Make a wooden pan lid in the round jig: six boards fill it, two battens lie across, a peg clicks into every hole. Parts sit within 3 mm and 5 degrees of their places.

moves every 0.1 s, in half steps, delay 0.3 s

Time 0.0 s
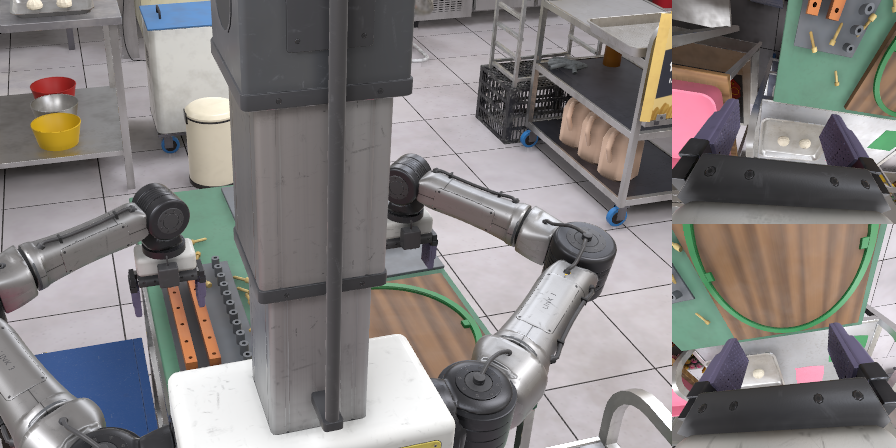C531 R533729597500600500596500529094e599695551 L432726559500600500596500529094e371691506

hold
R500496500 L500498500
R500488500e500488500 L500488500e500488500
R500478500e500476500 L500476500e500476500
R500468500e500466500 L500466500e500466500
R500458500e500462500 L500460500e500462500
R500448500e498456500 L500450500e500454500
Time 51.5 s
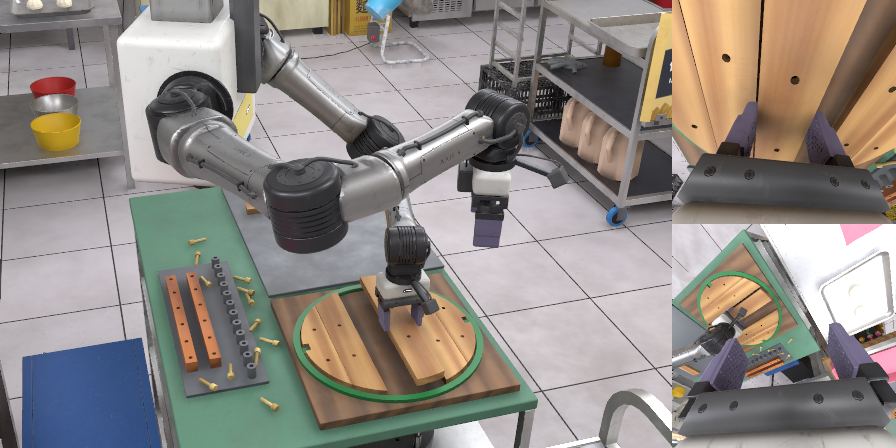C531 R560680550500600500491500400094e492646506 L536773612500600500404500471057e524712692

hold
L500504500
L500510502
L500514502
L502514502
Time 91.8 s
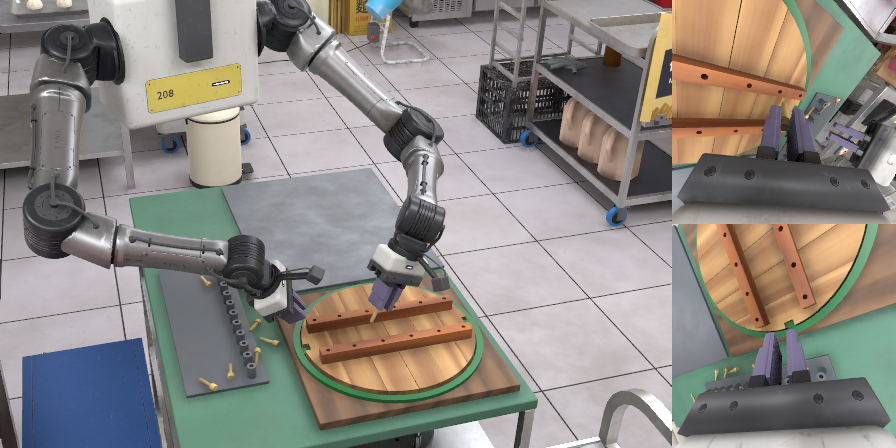C531 R484754593547584529501532405010e383695576 L526750595464591478423458452011e543705687

R464528561514590544500 L623520542521500468500e518468501
R462530563511594543500 L606522536517500471500
R461530568509594539500 L582524528512500478500
R461530566502594536500 L547522516508500486500
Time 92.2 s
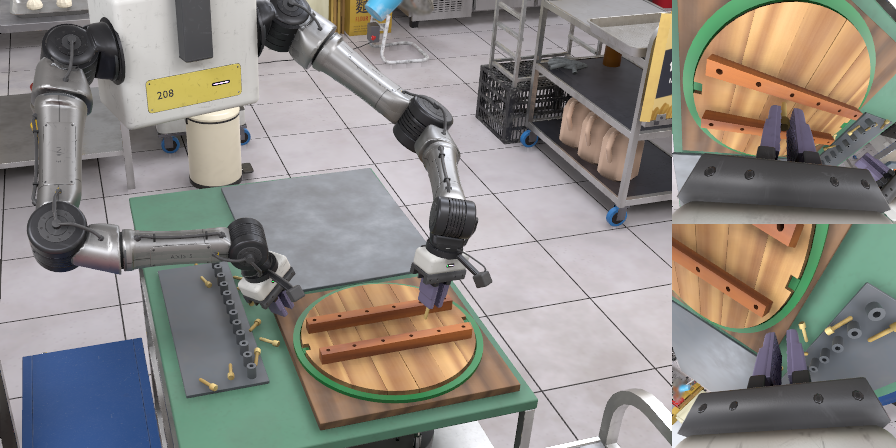C531 R476760606531593518437534430010e382707583 L552754604486599492416484448011e548699688

R462530561498594533500 L517518505
R467538554495584527500 L502512500
R473548545493566519500e508540547
R482548527494542513500
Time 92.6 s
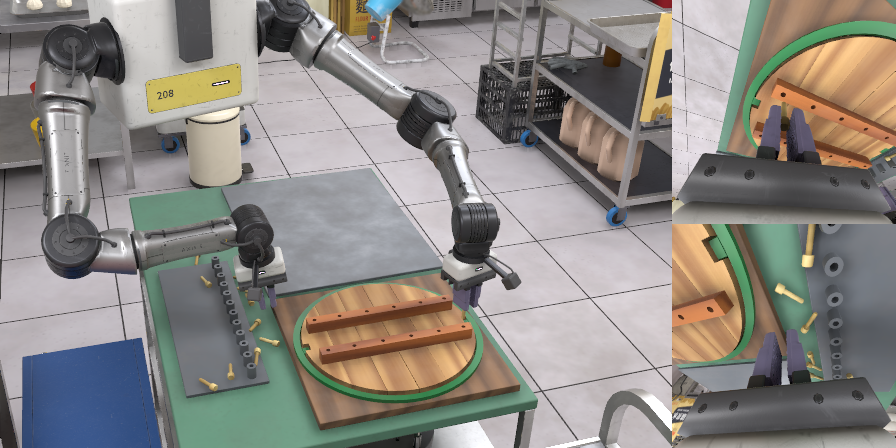C531 R468766620512599507401512491010e384717592 L567759609500600500415500447011e550695687

R492536512497520507500 L500500498
R498520502
hold
R500500500
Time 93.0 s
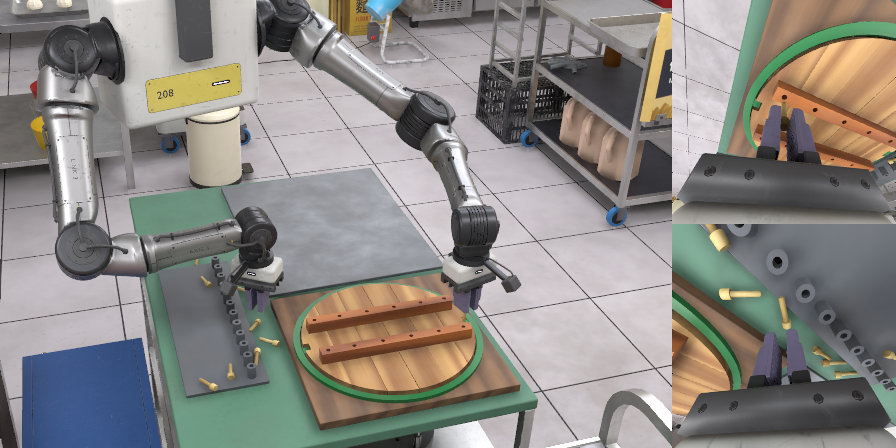C531 R463776628500600500406500533010e385726602 L567760609500600500415500447011e549696687

hold
R500500500500500500503
R500500498500490500500
R500500498498474500500
R497500494496448501500
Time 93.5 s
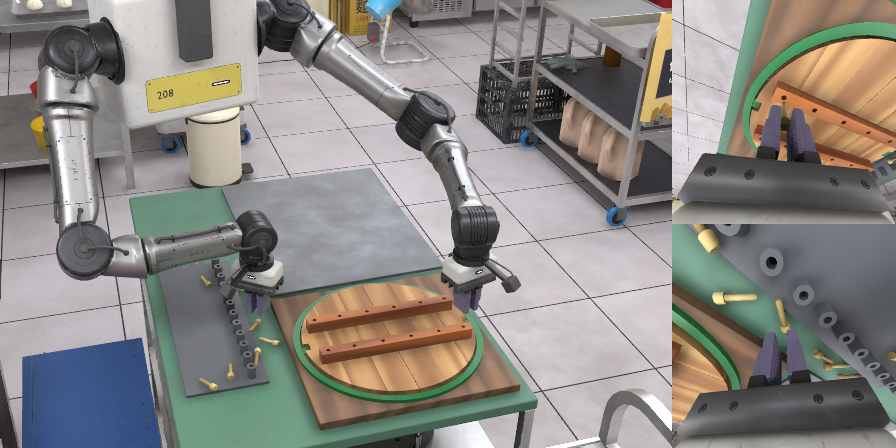C531 R463777628500600500406500534010e385727603 L567760609500600500415500447011e549696687

R497500492496422503500e514468463
R496500490495406505500e521458458
R496498490495400505500e522458462
R497498492497398507500e522458466
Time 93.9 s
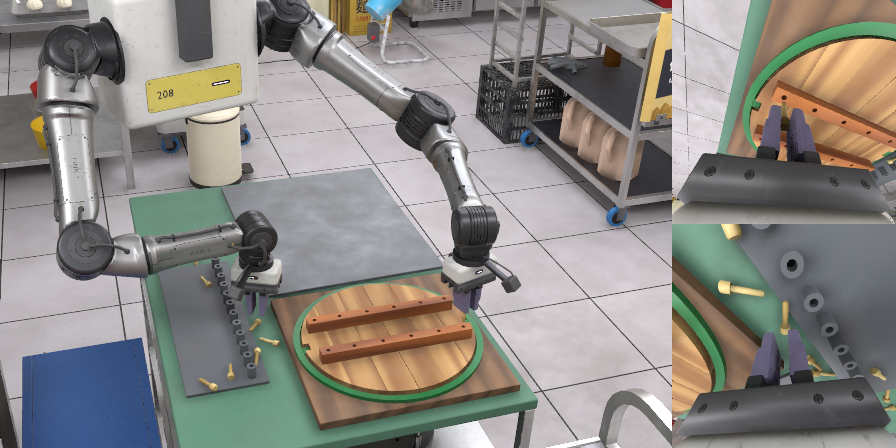C531 R463777628500600498400500506013e386725601 L567760609500600500415500447011e549696687

R496500490495400507500e525456467
R496498490495400509500e527456469
R497498492496398511500e528456473
R497500492496400513500e530456476
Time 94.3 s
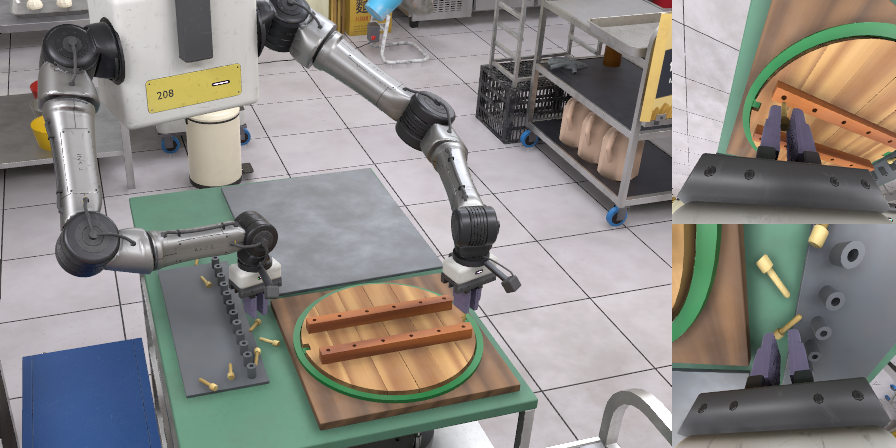C531 R462777626498600494423495437013e391716592 L567760609500600500415500447011e549696687

R496500490496400513500e531454478
R496498490498400514500e531456480
R497498492498398514500e533454482
R497498492497398517500
